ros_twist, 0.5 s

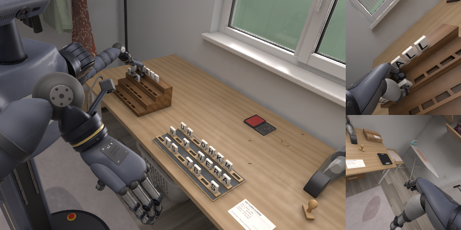R 513 -203 1225, 0 0 -100, 100 0 0, 96, tips 15 -12 123, 21 106 124, 4 106 125, -13 107 122, -28 104 102. L 7 814 876, 1 3 -100, -52 -85 -3, 12, tips 15 -33 124, 24 -60 125, 6 -60 125, -10 -43 56, -22 -42 51. Base. Camera 680 -490 1646, -26 78 -58, 93 36 8

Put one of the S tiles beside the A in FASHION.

right_twist: {linear: {x: 0.000, y: 0.000, z: 0.000}, angular: {x: 0.00, y: 0.00, z: 0.00}}
right_gripper: {position: 0.096}
right_thumb: {thumb_x: 0.000, thumb_y: 0.000, thumb_z: 0.000}
right_index: {index_x: 0.000, index_y: 0.000, index_z: 0.000}
right_middle: {middle_x: 0.000, middle_y: 0.000, middle_z: 0.000}
right_ring: {ring_x: 0.000, ring_y: 0.000, ring_z: 0.000}
right_little: {little_x: 0.000, little_y: 0.000, little_z: 0.000}
left_twist: {linear: {x: 0.000, y: -0.001, z: 0.017}, angular: {x: 0.00, y: 0.00, z: 0.00}}
left_gripper: {position: 0.023}
left_thumb: {thumb_x: 0.000, thumb_y: 0.006, thumb_z: 0.000}
left_index: {index_x: 0.000, index_y: -0.007, index_z: 0.000}
left_middle: {middle_x: 0.000, middle_y: -0.010, middle_z: 0.001}
left_ring: {ring_x: 0.000, ring_y: 0.000, ring_z: 0.006}
left_little: {little_x: -0.001, little_y: 0.002, little_z: 0.002}
cmd_vel: {linear: {x: 0.000, y: 0.000}, angular: {z: 0.000}}
